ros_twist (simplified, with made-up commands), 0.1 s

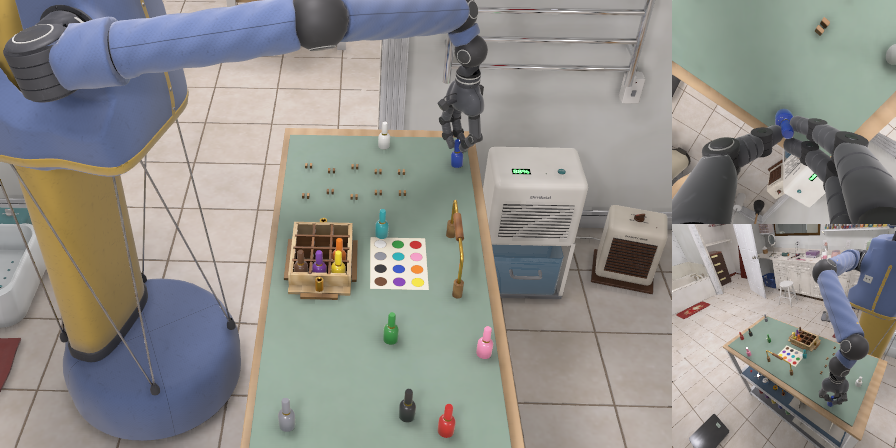R 859 290 83, 1 0 -100, -77 64 0, 3, tips 0 -12 176, 15 17 178, -15 10 176. Base. Camera 1113 -1448 1309, -24 71 -66, 95 32 0

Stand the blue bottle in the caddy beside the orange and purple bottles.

twist: {linear: {x: -0.039, y: -0.087, z: 0.083}, angular: {x: 0.00, y: 0.00, z: 0.00}}
gripper: {position: 0.000}
thumb: {thumb_x: 0.000, thumb_y: 0.000, thumb_z: 0.000}
index: {index_x: 0.000, index_y: 0.000, index_z: 0.000}
middle: {middle_x: 0.000, middle_y: 0.000, middle_z: 0.000}
cmd_vel: {linear: {x: 0.000, y: 0.000}, angular: {z: 0.00}}
